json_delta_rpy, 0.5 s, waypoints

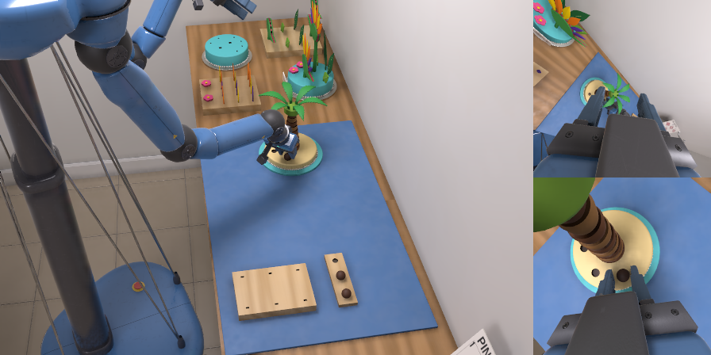R 604 -29 890, 39 31 -87, 62 -79 0, 31. L 575 213 1267, 67 -44 -60, 10 -75 65, 60. Base. Camera -82 -1389 2193, 30 67 -68, 91 -41 0

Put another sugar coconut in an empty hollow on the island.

{"right": {"position": {"x": -36.4, "y": -127.2, "z": 29.7}, "rotation": {"roll": -0.7, "pitch": 5.4, "yaw": -14.4}, "grip": 0.40}, "left": {"position": {"x": -0.5, "y": -0.3, "z": 0.3}}, "base": {"forward": 0.1, "left": 0.0, "turn_left": 0.0}}
